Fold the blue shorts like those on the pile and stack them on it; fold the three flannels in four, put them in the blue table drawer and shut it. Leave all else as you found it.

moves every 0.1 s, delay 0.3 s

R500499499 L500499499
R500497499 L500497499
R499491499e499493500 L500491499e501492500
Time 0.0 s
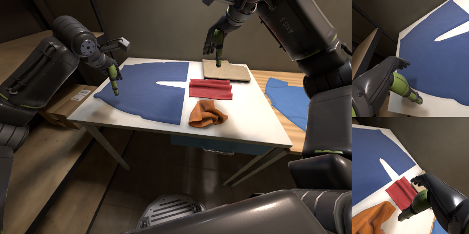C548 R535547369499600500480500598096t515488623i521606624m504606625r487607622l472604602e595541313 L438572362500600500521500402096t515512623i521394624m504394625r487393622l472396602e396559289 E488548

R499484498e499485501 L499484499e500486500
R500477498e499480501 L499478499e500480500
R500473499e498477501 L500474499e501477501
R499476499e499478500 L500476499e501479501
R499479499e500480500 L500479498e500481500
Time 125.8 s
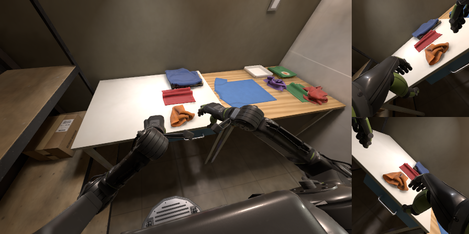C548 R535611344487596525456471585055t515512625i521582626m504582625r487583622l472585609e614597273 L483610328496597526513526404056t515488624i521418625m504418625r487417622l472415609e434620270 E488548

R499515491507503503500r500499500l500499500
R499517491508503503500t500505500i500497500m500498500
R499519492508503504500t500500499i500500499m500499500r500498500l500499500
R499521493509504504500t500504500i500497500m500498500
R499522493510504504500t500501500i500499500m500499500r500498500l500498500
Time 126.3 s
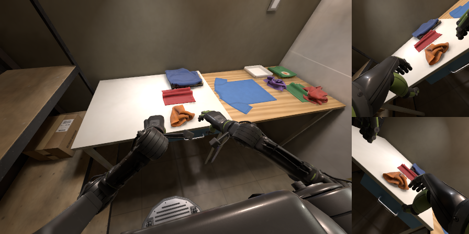C548 R535619341483591538462458583052t515514625i521580626m504581625r488581622l473583609e613604259 L483610328496597526513526404056t515488624i521418625m504418625r487417622l472415609e434620270 E488548

R498523494510504504500t500505500i500497500m500499500
R498525496510505504500t499500500i500499500r500498500l500498500
R498526497510505504500t500499500m500498500r500499500
R497526498511504503500t500499500m500499500r500498500l500499500
R496526499511504503500i500499500m500498500r500499500
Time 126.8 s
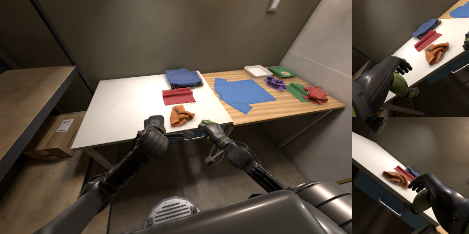C548 R535631339480582553471443577046t515518624i521578625m504579625r488579622l473581609e604613240 L483610328496597526513526404056t515488624i521418625m504418625r487417622l472415609e434620271 E488548

R496525501510504503500m500499500r500498500l500499500
R496525502509504502500t500505500i500497500m500498500r500499500
R496524503509504502500t501500500i500499500m500499500r500499500l500498500
R495522504509503503500t500504500i500498500m500498500r500499500
R495520505508503502500t499500500i500499500m500499500
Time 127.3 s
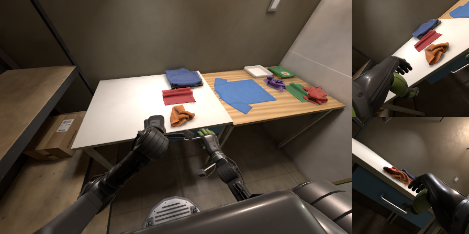C548 R534645339481569570481428566045t515517624i521577625m504577625r488577622l472579609e578624221 L483610328496597526513526404056t515488624i521418625m504418625r487417622l472415609e434620271 E488548

R496518505507503502500t500505500i500497500m500499500r500499500
R496516504506502502500t500501500i500499500r500499500l500499500e477504508
R497513504505502501500t500499500m500499500e487503508
R498510503503502501500i500501500e491503507
R499505502502501501500e495502504
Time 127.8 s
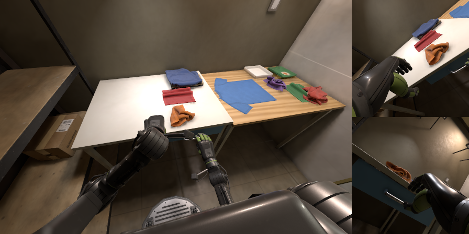C548 R532657342483557580488418555038t515521624i521573625m504575625r488576622l472578609e553628218 L483610328496597526513526404056t515488624i521418625m504418625r487417622l472415609e435620271 E488548

hold
hold
R498501502r500499500
R496503505t500501500i500499500l500499500
R495505508501500500500m500499500r500499500e502503511
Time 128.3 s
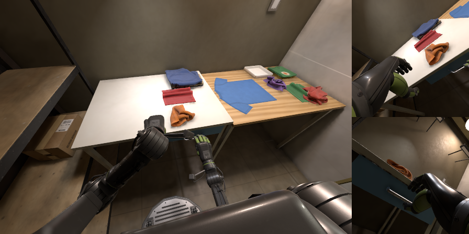C548 R531660343484553583490415552039t515520624i521574625m504574625r488575622l472577609e548629221 L483610328496597526513526404056t515488624i521418625m504418625r487417622l472415609e435620271 E488548

R495506510502500500500r500498500l500498500e505504514
R496508512502500500500t501505500i500498500m500498500e504505516
R496508513t500501500i500499500m500499500e503505517
R496507512501500500500t500504500i500497500m500498500l500499500e504504516
R497506511t500501500i500499500m500499500r500499500e505503514
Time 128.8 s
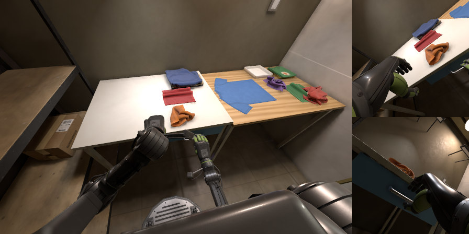C548 R529664348483551585490414550036t515521624i521573625m504573625r488573622l472575609e549631228 L483610328497597526513526404056t515488624i521418625m504418625r487417622l472415609e435620271 E488548

R498505509t500499500e504503512
R498503507e503502509
R499502503t500499500
hold
hold
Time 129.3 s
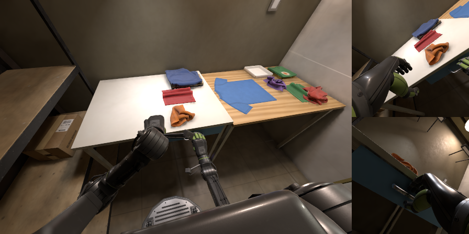C548 R528667354483550585490413549033t515523624i521571625m504572625r488572622l472574609e551633234 L483610328496597526513526404056t515488624i521418625m504418625r487417622l472415609e435620271 E488548

hold
Rt500503500i500499500m500499500r500496500l500495500
Rt501513497i500494499m500497499
Rt500504499i500498500m500499500
Rt501512497i500493499m500496499
Rt500499501i500499500m500499500
Rt500508499i500495499m500497500
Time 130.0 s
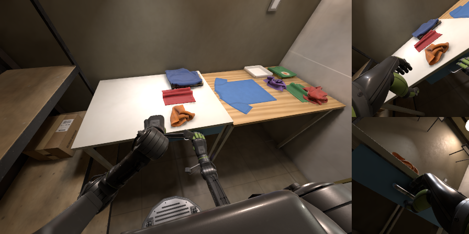C548 R527667354483550585490413549024t515530623i521568625m504570625r488568622l472570609e551633235 L483610328497597526513526404056t515488624i521418625m504418625r487417622l472415609e435620271 E488548

Rt499497502i500498501m500497501r500496500l500496500
Rm500496501
Rt500497501i500502500m500500501
Rt501507498i500497499m500498499
Rt500503500i500495500m500494499r500496500l500495500
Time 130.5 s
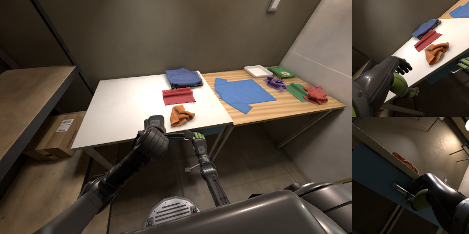C548 R527667354483550585490413549016t515533624i521563625m504566625r488566622l472567609e551633235 L483610328497597526513526404056t515488624i521418625m504418625r487417622l472415609e435620271 E488548

Rt500502501i500497501r500495500
Rt499496501i500498500m500496500
Rt500508498i500496499
Rt501517494i500491497m500497499r500495500l500495500
Rt500501500i500496500m500496500l500494500
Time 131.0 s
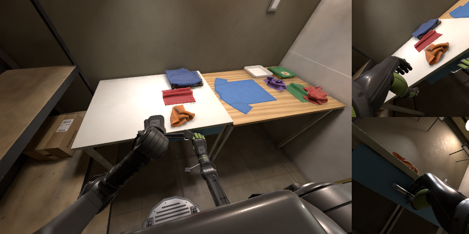C548 R527667354483550585490413549010t515535624i521560626m504560625r488560622l472561609e551633235 L483610328497597526513526404056t515488624i521418625m504418625r487417622l472415609e435620271 E488548

R500497500t500495501r500495500l501494500
Ri500504501m500497501r500495500l501499500
Rm500496500
Rt500501500i500501500m500498500r500499500l500500499
Rt501513496i499493498m500499498r500497499l500499499
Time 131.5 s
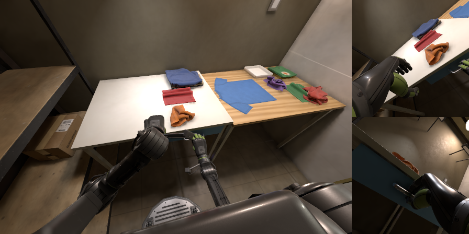C548 R527667354483550585490413549005t515535624i521554625m504556625r488555622l472556610e551633235 L483610328496597526513526404056t515488624i521418625m504418625r487417622l472415609e435620270 E488548

Rt502523491i499487495m500497497r500496498
Rt503528488i499485494m500495497r501495498
Ri500489496r501494497
Rl500498500
hold
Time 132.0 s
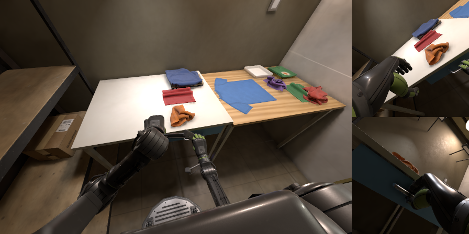C548 R528668354483550585490414549000t515538623i520552623m504552623r487553622l473555609e551633235 L483610328496597526513526404056t515488624i521418625m504418625r487417622l472415609e435620270 E488548

hold
Ri498490495l501497499
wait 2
R500497496
R501497493
R502497490e507498492
R502497486e508498490
R502497484
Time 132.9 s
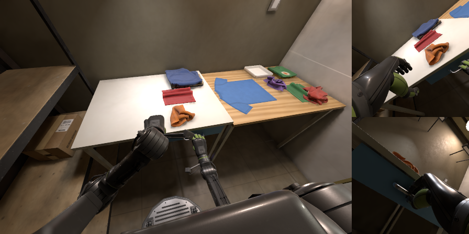C548 R528668354484550585489413549000t515539623i521551624m504551623r487552622l473555609e551633235 L483610328496597526513526404056t515488624i521418625m504418625r487417622l472415609e435620270 E488548

R503497483
R503497482
R503497482
R503497481
R503497480
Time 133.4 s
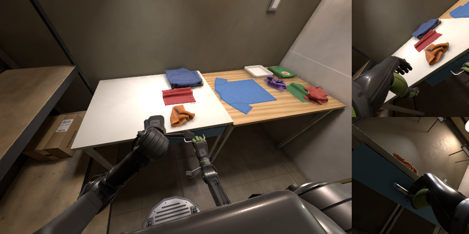C548 R529668348483550585489413549000t515539623i521551624m504551623r487552622l473555609e554632229 L483610328496597526513526404056t515488624i521418625m504418625r487417622l472415609e435620270 E488548

R503497480
R503497480
R503497480
R503497481
R503497482
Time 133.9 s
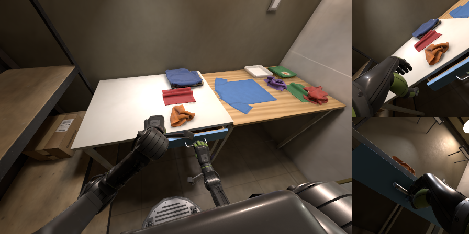C548 R530668341483550585489413549000t515539623i521551624m504551623r487552622l473555609e555630224 L483610328496597526513526404056t515488624i521418625m504418625r487417622l472415609e435620270 E488548

R503497483
R503497484
R502497485
R502497487
R502497489
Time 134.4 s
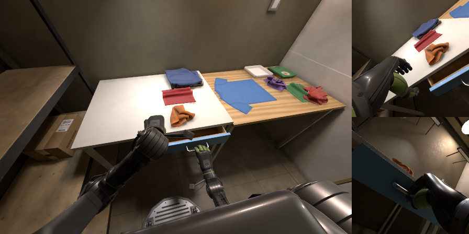C548 R531668333483550585489413549000t515539623i521551624m504551623r487552622l473555609e556627217 L483610328497597526513526404056t515488624i521418625m504418625r487417622l472415609e435620270 E488548

R501497492
hold
hold
R501497492m501498499r501495498l500497499
R502497488
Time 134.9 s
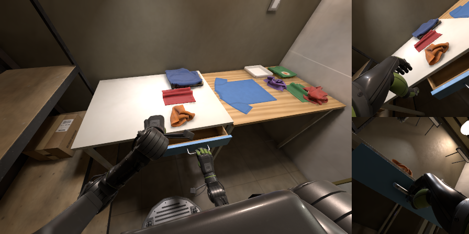C548 R532668330483550585489413549000t515539623i521551624m504551623r487552622l473555609e557627215 L483610328496597526513526404056t515488624i521418625m504418625r487417622l472415609e435620270 E488548

R502497485
R503497483
R503497481
R503497479
R504497478
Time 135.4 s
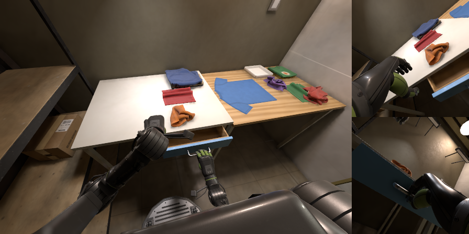C548 R533668327483550585489413549000t515539623i521551624m505551624r487552622l472555609e557626213 L483610328496597526513526404056t515488624i521418625m504418625r487417622l472415609e435620270 E488548

R504497477
R504497476
R504497476
R504497477
R504497478t502524489l502496499e506490487
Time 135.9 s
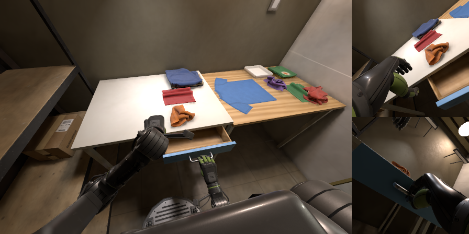C548 R534668318483550585489413549000t515539623i521551624m505551624r487552622l472555609e558622207 L483610328496597526513526404056t515488624i521418625m504418625r487417622l472415609e435620270 E488548

R503496480e508490488
R503496482e508491490
R502497485e507492492
R502497487e507493493
R501497490
